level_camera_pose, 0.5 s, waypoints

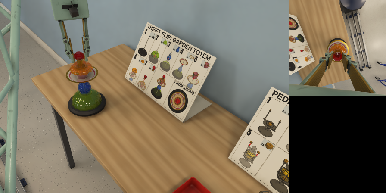R -256 546 911, 0 100 0, -97 0 -24, 38. Base. Camera 807, 1 64 77, 100 -1 0
R436636478500600500403500476038 B500500500

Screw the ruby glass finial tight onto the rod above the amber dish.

R436637478500600500416500554028
